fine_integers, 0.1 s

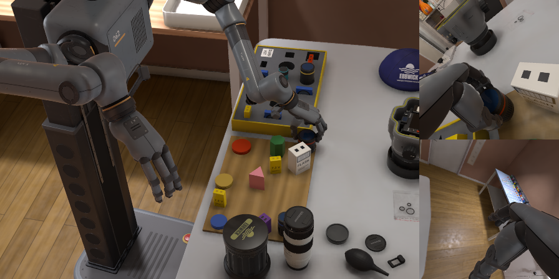R 421 -477 600, -1 0 -100, 87 -50 -1, 96, tips 17 -13 122, 29 106 123, 6 107 125, -18 107 121. L 558 254 68, 0 0 -100, -96 -26 0, 51, tips 17 -12 123, 27 -80 125, 6 -80 124, -13 -41 66. Base. Camera 895 -1243 1517, -30 66 -69, 93 35 -7
42054,-47702,60001,-27148,-15729,88,9600,1686,-1270,12194,2906,10597,12349,560,10700,12461,-1797,10680,12108,55837,25398,6838,24913,-19039,0,5097,1666,-1244,12346,2656,-7993,12472,560,-7988,12439,-1316,-4053,6552,0,0,0

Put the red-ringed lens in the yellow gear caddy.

42039,-47694,60011,-27148,-15728,90,9600,1682,-1267,12195,2905,10594,12351,560,10697,12462,-1797,10676,12109,55846,25395,6936,24914,-19040,6,3515,1867,-3675,11951,2555,-6791,12278,560,-6685,12140,-1315,-4052,6265,-4,2,3
